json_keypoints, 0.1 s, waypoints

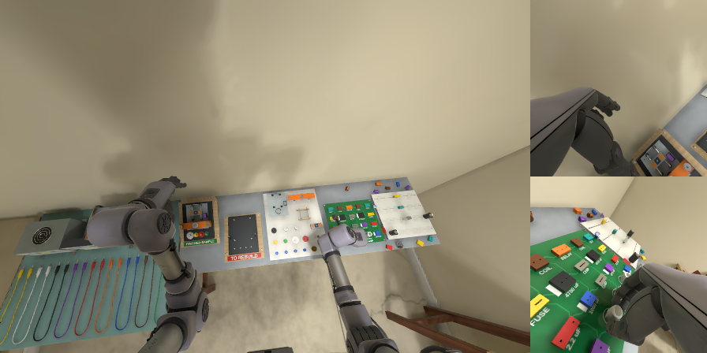R 291 -423 37, -3 -6 -100, 1 -100 6, 24, tips 14 26 124, 22 66 125, 5 65 126, -12 42 57, -28 39 52. L 428 265 373, 7 6 -100, -99 15 -5, 96, tips 15 12 123, 26 -105 124, 5 -106 125, -16 -106 122, -40 -102 103. Base. Head -6 64. Camera 221 -6 930, 43 -4 -90, -10 -100 0
{"right": {"points": [294.8, -415.8, 156.7, 290.4, -401.0, 35.6, 290.9, -445.1, 38.3], "thumb": [14.3, 26.5, 124.3], "index": [22.2, 66.1, 125.3], "middle": [5.0, 65.2, 125.9], "ring": [-11.6, 41.7, 57.4], "little": [-27.5, 39.2, 52.2]}, "left": {"points": [419.7, 257.2, 492.8, 370.3, 273.5, 370.1, 484.7, 255.7, 376.5], "thumb": [15.0, 12.2, 123.0], "index": [25.9, -105.4, 124.4], "middle": [5.0, -106.2, 125.3], "ring": [-16.1, -106.3, 121.7], "little": [-39.7, -101.9, 103.2]}, "base": [0.0, 0.0, 0.000], "head": [-0.099, 1.122]}

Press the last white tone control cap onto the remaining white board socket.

{"right": {"points": [294.8, -416.5, 157.1, 290.6, -400.1, 36.1, 291.1, -446.1, 38.6], "thumb": [15.4, 26.4, 124.3], "index": [22.8, 67.5, 125.3], "middle": [5.0, 68.0, 125.6], "ring": [-11.6, 39.7, 63.5], "little": [-27.0, 37.7, 57.4]}, "left": {"points": [419.6, 256.7, 492.6, 370.2, 273.0, 369.9, 484.6, 255.2, 376.3], "thumb": [15.0, 11.9, 123.1], "little": [-39.5, -102.2, 103.5]}, "base": [0.0, 0.1, 0.000], "head": [-0.091, 1.122]}
